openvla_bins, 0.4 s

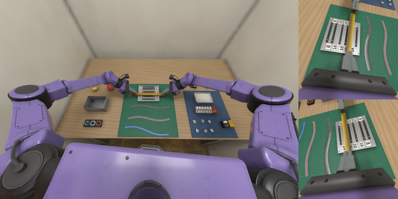R 109 -48 746, -69 35 63, 2 -86 51, 1. L -112 -54 750, 69 39 61, -4 86 -51, 0. Base. Head 5 60. Camera 681, 0 -50 -86

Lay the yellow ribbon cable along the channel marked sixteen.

127 111 150 128 129 125 11 127 112 149 127 126 127 10 128 128 128 128 128
